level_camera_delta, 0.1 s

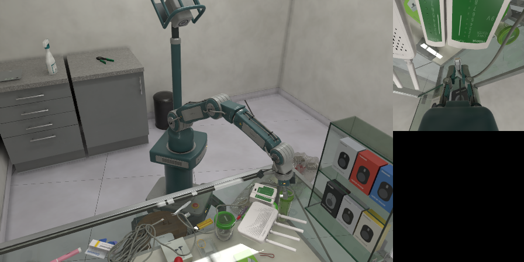R 361 892 932, 20 98 -6, 28 0 96, 11. Base. Camera 937, 0 53 85, 100 0 0

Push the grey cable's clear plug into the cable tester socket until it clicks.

R498514502500500500490 B500500500
